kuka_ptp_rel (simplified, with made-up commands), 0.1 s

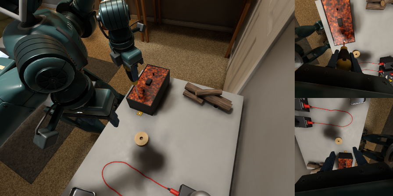R joints 119 59 -88 101 -66 111 132, 403 -288 300, -1 6 -100, -100 -10 1, 55. L joints 134 -5 -115 77 -40 79 119, 409 -79 254, 0 0 -100, 79 -61 -1, 32. Torso joints 303. Base. Camera 587 -409 628, -22 52 -82, 97 23 -11

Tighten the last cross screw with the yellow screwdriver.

L: PTP_REL {A1 -0.15, A2 0.01, A3 -0.10, A4 0.41, A5 -0.19, A6 -0.45, A7 0.57}
L: GRIP(0.0)
